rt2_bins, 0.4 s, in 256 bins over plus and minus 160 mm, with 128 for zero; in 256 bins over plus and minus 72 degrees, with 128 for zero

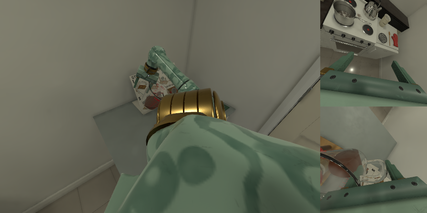R 310 -662 293, 43 5 -90, 88 18 43, 66. L 309 454 573, 68 28 -67, 64 -67 37, 110. Base. Head -77 41. Camera 63 -84 693, 18 -73 -66, -97 -23 0

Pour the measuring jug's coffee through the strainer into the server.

0 122 124 132 129 125 125 126 128 128 128 128 128 128 0 128 128 128 128 128
